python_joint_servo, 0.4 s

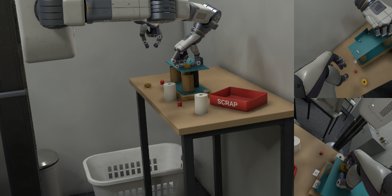R joints 87 5 -103 49 -58 105 46, 547 -49 115, 0 -1 -100, -100 3 0, 19, tips 17 23 107, 17 70 108, 6 43 74, -10 40 66, -22 40 59. L joints 108 56 -115 134 52 -70 87, 471 185 181, 0 0 -100, -100 1 0, 21, tips 14 -29 124, 23 -65 125, 6 -65 125, -10 -40 66, -22 -39 60. Torso joints 697. Base. Camera -4 -1795 540, 21 94 -28, 97 -24 -8
right.servo_j([1.515, 0.090, -1.798, 0.847, -1.004, 1.828, 0.797])
right.gripper.move(0.019)
right.move_thumb(0.017, 0.023, 0.107)
right.move_index(0.017, 0.070, 0.108)
right.move_middle(0.006, 0.043, 0.074)
right.move_ring(-0.010, 0.040, 0.066)
right.move_little(-0.022, 0.040, 0.059)
left.servo_j([1.889, 0.976, -2.011, 2.333, 0.907, -1.214, 1.513])
left.gripper.move(0.021)
left.move_thumb(0.014, -0.029, 0.124)
left.move_index(0.023, -0.065, 0.125)
left.move_middle(0.006, -0.065, 0.125)
left.move_ring(-0.010, -0.040, 0.066)
left.move_little(-0.022, -0.039, 0.060)
torso.move(0.697)
base.move(0.000, 0.000, 0.000)

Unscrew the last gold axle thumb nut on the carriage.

right.servo_j([1.527, 0.411, -1.774, 1.225, -0.871, 1.254, 1.619])
right.move_thumb(0.017, 0.022, 0.107)
right.move_little(-0.021, 0.040, 0.059)
left.servo_j([1.889, 0.977, -2.011, 2.333, 0.907, -1.214, 1.513])
left.gripper.move(0.022)
left.move_thumb(0.015, -0.029, 0.124)
left.move_index(0.023, -0.066, 0.125)
left.move_middle(0.006, -0.066, 0.125)
left.move_little(-0.021, -0.039, 0.060)
